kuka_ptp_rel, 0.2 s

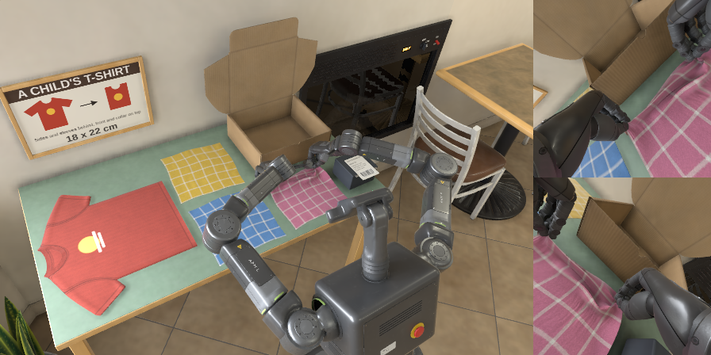R joints 123 51 -94 96 -105 63 -141, 658 -227 39, 6 1 -100, 98 19 6, 0, tips 15 49 121, 21 55 125, 5 54 124, -12 50 122, -28 52 109. L joints 124 14 -96 83 69 -68 63, 660 -30 39, 6 -1 -100, -97 21 -6, 0, tips 15 -45 124, 22 -53 127, 4 -49 125, -12 -47 122, -28 -49 109. Torso joints 91. Base. Camera -236 574 1157, 59 -38 -71, -51 -86 4

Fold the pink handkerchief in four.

R: PTP_REL {A1 0.94, A2 2.11, A3 0.80, A4 3.85, A5 -2.08, A6 -0.30, A7 2.33}
L: PTP_REL {A1 1.27, A2 1.59, A3 0.56, A4 4.14, A5 -2.33, A6 -0.26, A7 2.70}
